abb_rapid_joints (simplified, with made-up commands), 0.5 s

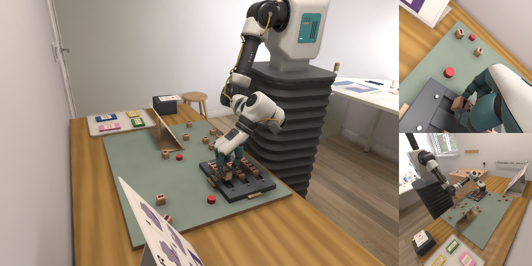R joints 5 21 96 -16 -94 77, 400 -450 75, 0 0 -100, 17 -99 0, 9, tips 15 30 124, 15 63 125, 7 45 63, -10 42 56, -22 41 51. Torso joints 436. Base. Camera 1021 -719 534, -86 25 -44, 27 96 2
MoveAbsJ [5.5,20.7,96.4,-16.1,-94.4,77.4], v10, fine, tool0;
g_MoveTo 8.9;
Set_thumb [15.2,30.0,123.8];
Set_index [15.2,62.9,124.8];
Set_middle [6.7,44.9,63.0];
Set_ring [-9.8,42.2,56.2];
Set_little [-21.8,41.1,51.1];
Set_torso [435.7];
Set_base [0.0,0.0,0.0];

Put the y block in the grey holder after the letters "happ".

MoveAbsJ [5.4,20.3,94.5,-16.1,-93.4,78.2], v20, fine, tool0;
g_MoveTo 0.0;
Set_thumb [16.2,42.7,120.2];
Set_index [16.9,50.1,120.9];
Set_middle [6.7,45.0,62.9];
Set_ring [-9.9,41.6,56.3];
Set_little [-21.1,40.3,51.9];
Set_base [0.2,-0.1,0.0];
